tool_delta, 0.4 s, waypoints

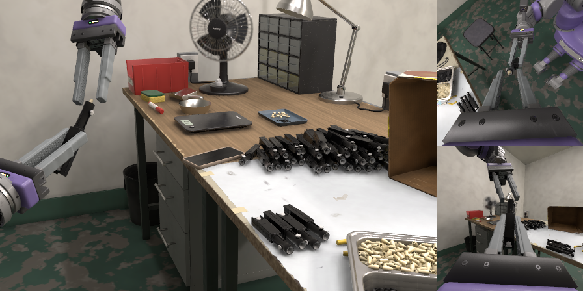R -227 225 697, 44 -26 86, 90 7 -44, 19. L -206 169 746, -2 76 -65, -97 15 21, 30. Camera 1172, 0 32 95, 100 0 0

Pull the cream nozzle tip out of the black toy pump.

R500500500500500500481 L500506504527500500500
